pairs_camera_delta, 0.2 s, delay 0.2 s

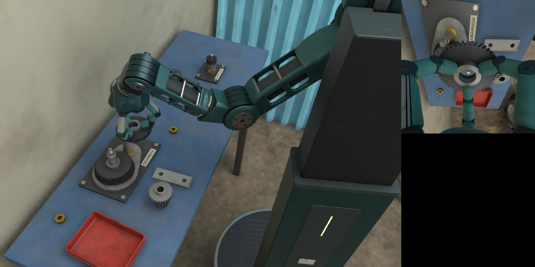R -178 -13 993, -2 67 74, 68 55 -48, 34, tips 0 -26 136, 22 13 135, -21 12 135. Base. Camera 897, 3 -68 -74

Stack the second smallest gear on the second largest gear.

position x=-61 y=+14 z=-26 rotation rx=-0.1 ry=-2.1 rz=-1.4 grip=-15 thumb thumb_x=+0 thumb_y=+15 thumb_z=-9 index index_x=-19 index_y=-11 index_z=-14 middle middle_x=+19 middle_y=-11 middle_z=-14 | base forward=+0 left=+0 turn_left=+0.0
